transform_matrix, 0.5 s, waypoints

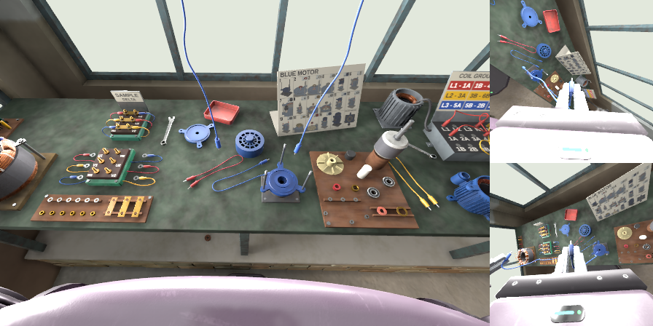R 491 -136 578, 40 38 -83, -5 -90 -44, 9. L 488 124 580, 47 -42 -78, 65 -43 63, 9. Base. Head 2 55. Camera 127 3 589, 58 2 -82, 4 -100 0
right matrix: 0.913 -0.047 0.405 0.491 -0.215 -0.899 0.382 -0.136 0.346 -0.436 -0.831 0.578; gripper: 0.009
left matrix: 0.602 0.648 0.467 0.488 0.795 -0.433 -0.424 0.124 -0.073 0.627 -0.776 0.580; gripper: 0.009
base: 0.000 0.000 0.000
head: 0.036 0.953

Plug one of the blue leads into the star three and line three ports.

right matrix: 0.913 -0.047 0.404 0.491 -0.215 -0.899 0.382 -0.135 0.346 -0.436 -0.831 0.578; gripper: 0.000
left matrix: 0.602 0.648 0.467 0.488 0.795 -0.433 -0.424 0.125 -0.073 0.626 -0.776 0.580; gripper: 0.000
base: 0.001 -0.028 0.000
head: 0.037 0.953
